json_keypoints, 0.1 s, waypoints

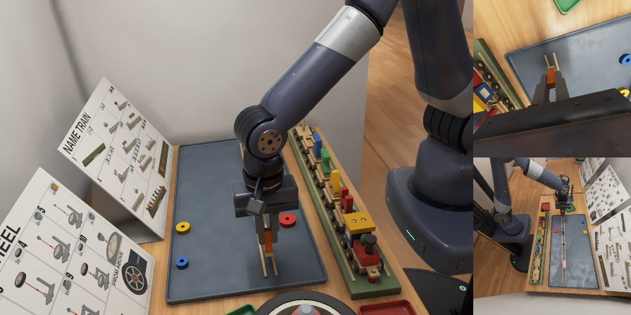R 475 119 89, 1 0 -100, 100 3 1, 13. Base. Camera 518 661 601, -1 -85 -52, -99 7 -10
{"arm": {"points": [473.5, 119.7, 209.1, 458.2, 119.0, 89.0, 491.2, 119.9, 89.3]}, "base": [0.0, 0.0, 0.000]}

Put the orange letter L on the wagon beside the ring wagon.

{"arm": {"points": [470.5, 113.6, 238.0, 458.7, 113.1, 117.9, 485.0, 113.8, 118.2]}, "base": [-0.5, 0.1, 0.000]}
